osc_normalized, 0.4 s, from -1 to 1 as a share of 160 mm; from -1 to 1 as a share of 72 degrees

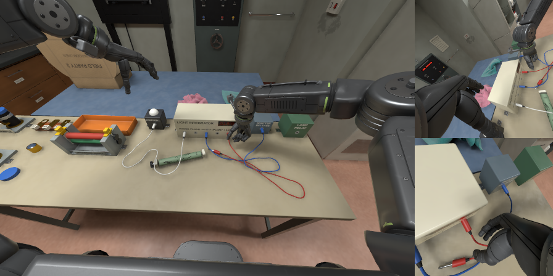R 527 -87 75, -16 52 -84, 31 -78 -54, 26, tips 13 20 104, 20 59 105, 5 59 105, -8 34 56, -18 33 50. L 526 216 316, 4 -8 -100, -78 61 -8, 81, tips 13 10 103, 18 -89 104, 3 -90 105, -11 -90 102, -24 -88 86. Base. Camera 133 3 521, 66 3 -75, 4 -100 0

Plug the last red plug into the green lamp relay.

[-0.099, 0.078, 0.006, -0.145, -0.113, 0.258, 0.33, 0.000, 0.000, 0.000, 0.000, 0.000, 0.000, 0.000, 0.000, 0.000, 0.000, 0.000, 0.000, 0.000, 0.000, 0.000, 0.001, 0.002, -0.001, 0.000, 0.000, 0.000, -1.00, 0.000, 0.000, 0.000, 0.000, 0.000, 0.000, 0.000, 0.000, 0.000, 0.000, 0.000, 0.000, 0.000, 0.000, 0.000, 0.000, 0.000, 0.000]
